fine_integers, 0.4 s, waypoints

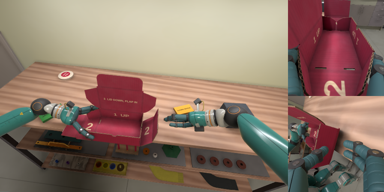R 537 -250 101, 10 81 -57, 41 -56 -72, 30, tips 0 -24 145, 12 23 147, -12 23 147. L 470 66 47, 16 -94 -30, -99 -16 -1, 126, tips 0 73 146, 12 -74 146, -12 -72 147. Base. Camera 169 -205 578, 70 15 -70, 26 -96 6
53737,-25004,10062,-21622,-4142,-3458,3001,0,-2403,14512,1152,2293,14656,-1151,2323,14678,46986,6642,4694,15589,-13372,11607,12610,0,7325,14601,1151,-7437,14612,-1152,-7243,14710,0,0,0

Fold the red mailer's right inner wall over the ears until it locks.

53644,-24863,8859,-21603,-4118,-3544,3051,0,-2426,14517,1151,2266,14664,-1152,2335,14670,46976,6659,4401,15636,-13312,11515,11484,0,6009,15022,1152,-6952,14809,-1151,-5467,15205,-3,1,0
